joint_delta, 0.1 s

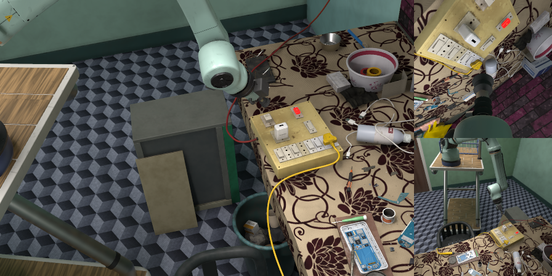R joints -41 67 8 94 27 -18 17, 746 354 184, 44 37 -82, -3 92 40, 40. Camera 860 -598 1009, -20 69 -69, 98 17 -11

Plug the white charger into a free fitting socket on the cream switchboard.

R509499511509492486501500
